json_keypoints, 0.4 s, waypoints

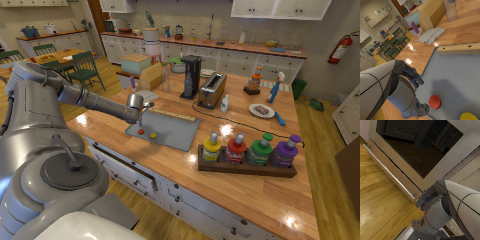R -19 -318 472, 0 0 -100, -93 -37 0, 30, tips 15 28 134, 25 74 135, 6 74 135, -11 74 131. L 526 655 1020, -1 -1 -100, -40 -92 1, 48, tips 13 -19 134, 25 -83 136, 7 -83 135, -11 -43 71. Base. Head 35 40. Camera 123 51 1603, 63 44 -65, 57 -82 0
{"right": {"points": [-19.7, -318.1, 592.2, 3.8, -308.3, 472.3, -42.5, -326.9, 472.1], "thumb": [14.8, 27.8, 134.1], "index": [24.5, 73.6, 135.0], "middle": [6.4, 74.1, 135.3], "ring": [-11.2, 74.0, 131.3]}, "left": {"points": [526.6, 655.6, 1140.4, 512.4, 623.8, 1020.7, 539.2, 685.8, 1020.1], "thumb": [13.4, -18.9, 134.1], "index": [25.3, -82.5, 135.7], "middle": [7.0, -82.9, 135.3], "ring": [-10.6, -43.4, 71.4]}, "base": [0.0, 0.0, 0.000], "head": [0.612, 0.699]}

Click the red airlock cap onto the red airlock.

{"right": {"points": [-19.9, -318.6, 592.0, 3.5, -308.9, 472.1, -42.6, -327.4, 471.9], "thumb": [14.6, 27.6, 134.1], "index": [24.7, 73.6, 134.6]}, "left": {"points": [524.9, 657.4, 1118.5, 511.7, 626.2, 998.6, 538.3, 688.2, 998.5], "thumb": [13.6, -19.1, 134.1], "index": [25.1, -82.6, 135.7], "middle": [7.0, -83.5, 134.6], "ring": [-10.6, -43.4, 71.5]}, "base": [-0.1, 0.1, 0.000]}
